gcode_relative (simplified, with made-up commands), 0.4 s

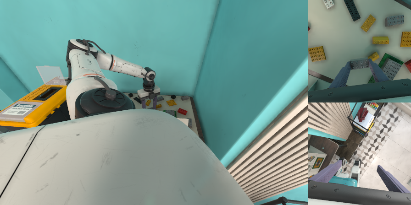R 343 -144 419, 0 0 -100, 0 -100 0, 128. L 224 624 80, 0 0 -100, 98 20 0, 62. Base. Head 73 40. Camera 94 82 608, 22 74 -64, 96 -29 0

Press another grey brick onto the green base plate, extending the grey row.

T2 G91 G1 X69.5 Y-68.7 Z-2.2 A0.0 B-0.3 C-22.3 S52.9
